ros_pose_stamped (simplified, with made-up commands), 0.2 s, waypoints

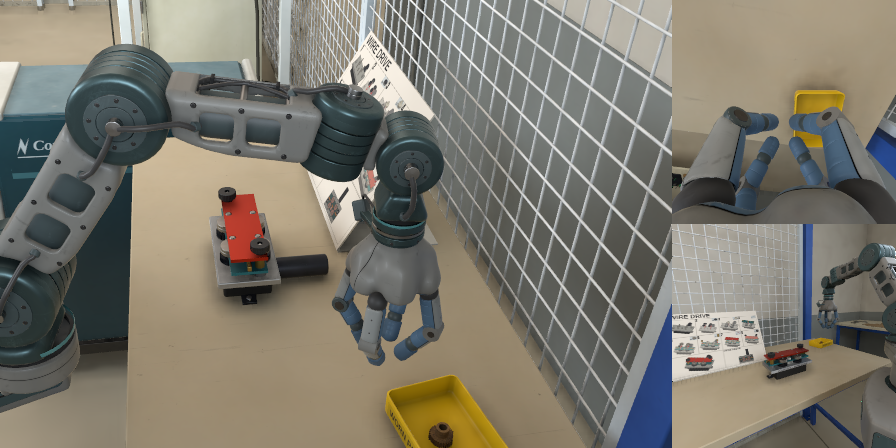R 473 -377 156, 0 0 -100, 56 -83 0, 28, tips 0 -23 157, 23 0 157, 0 23 157, -23 0 157. Base. Camera 24 -908 773, 48 69 -54, 84 -54 6
pose: {position: {x: 0.4731, y: -0.3767, z: 0.1561}, orientation: {x: 0.956, y: 0.292, z: -0.002, w: 0.001}}
gripper: {position: 0.0275}
thumb: {thumb_x: 0.0000, thumb_y: -0.0231, thumb_z: 0.1569}
index: {index_x: 0.0227, index_y: 0.0000, index_z: 0.1570}
middle: {middle_x: 0.0000, middle_y: 0.0234, middle_z: 0.1570}
ring: {ring_x: -0.0228, ring_y: 0.0000, ring_z: 0.1569}
base: {forward: 0.0000, left: 0.0000, turn_left: 0.000}

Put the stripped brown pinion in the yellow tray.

finished: true
